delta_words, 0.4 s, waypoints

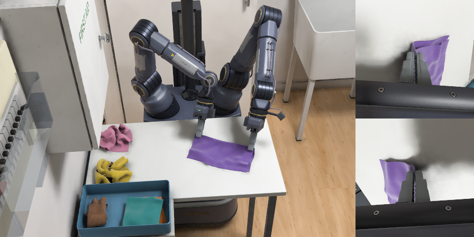R 24 1256 1319, -21 85 -48, 34 53 78, 2. L 223 1254 1234, -21 85 -48, -33 -53 -78, 2. Base. Camera 2169, -3 66 75, 100 5 0

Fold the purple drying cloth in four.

R right 6 down 11 away 12 tipnear 3 tipleft 1 close 2 L right 5 down 11 away 12 tipnear 3 tipleft 1 close 2 B500500500
